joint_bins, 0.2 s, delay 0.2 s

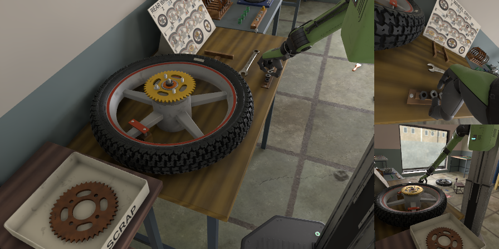R joints -37 47 75 -17 73, 214 -549 27, -2 -2 -100, 80 -61 0, 13, tips 17 27 106, 17 67 108, 6 43 74, -10 40 66. Torso joints 896. Base. Camera 287 535 777, 19 -69 -70, -98 -21 -6

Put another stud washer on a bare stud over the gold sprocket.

129 127 127 127 126 35 128 128 128 128 128 128 128 128 128 128 128 128 128 128 128 128
